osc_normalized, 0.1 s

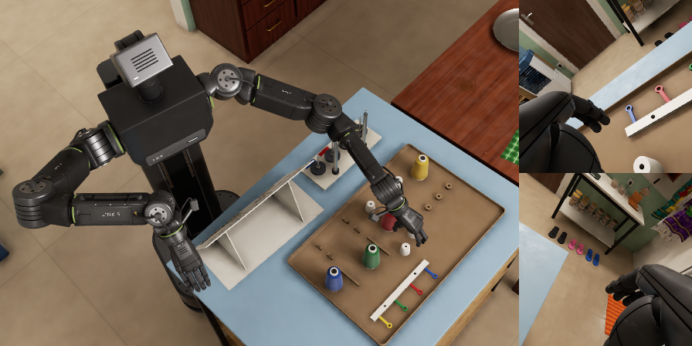R 534 -118 423, 0 0 -100, 100 0 0, 81, tips 13 -10 103, 18 89 104, 3 90 105, -11 90 102, -24 88 86. L 639 483 117, 0 0 -100, -91 -42 0, 68, tips 12 1 105, 20 -80 106, 6 -80 105, -8 -34 55, -18 -33 50. Base. Camera 1179 -143 1763, -51 18 -84, 49 86 -11

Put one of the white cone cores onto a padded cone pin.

[0.002, 0.000, -0.017, 0.000, 0.000, 0.000, -1.00, 0.000, 0.000, 0.000, 0.000, 0.000, 0.000, 0.000, 0.000, 0.000, 0.000, 0.000, 0.000, 0.000, 0.000, 0.000, 0.001, 0.000, -0.015, 0.000, 0.000, 0.000, -0.70, 0.000, 0.000, 0.000, 0.000, 0.000, 0.000, 0.000, 0.000, 0.000, 0.000, 0.000, 0.000, 0.000, 0.000, 0.000, 0.000, 0.000, 0.000]
